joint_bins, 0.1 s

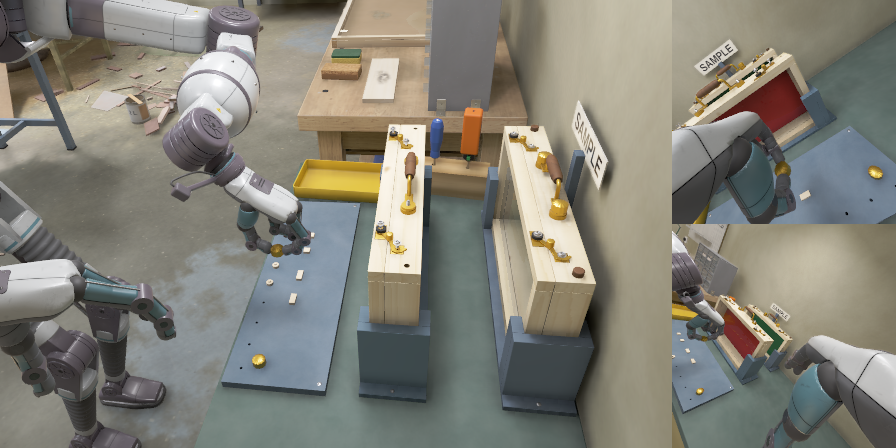R joints 74 99 -54 111 118 -34 -29, 620 -516 347, 25 15 -96, 84 46 29, 119, tips 21 -14 152, 30 130 154, 6 130 155. L joints 98 19 -90 104 37 -86 87, 697 -126 149, 1 0 -100, -100 -1 -1, 8, tips 24 -37 133, 26 -76 136, 8 -56 79. Torso joints 472. Base. Camera 952 -829 783, -16 77 -62, 99 15 -6

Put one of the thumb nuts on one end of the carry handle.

128 128 128 128 128 128 128 255 128 128 128 128 128 128 128 128 128 132 133 132 133 133 125 125 0 128 128 128 128 128 128 128 128 128 128 128 128 128
